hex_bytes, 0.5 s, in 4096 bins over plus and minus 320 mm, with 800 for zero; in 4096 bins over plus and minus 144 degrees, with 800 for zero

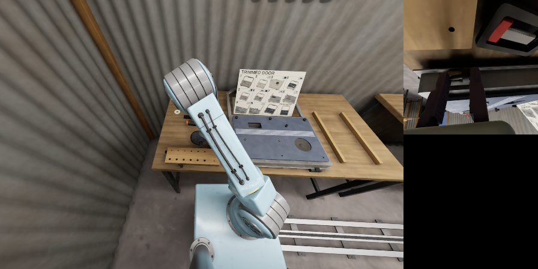R 112 675 388, 40 91 9, -23 0 97, 27. Base. Head 0 55. Camera 740, 0 82 57, 100 0 0

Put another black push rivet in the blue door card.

82C9B478B740834627FFA800800800800800
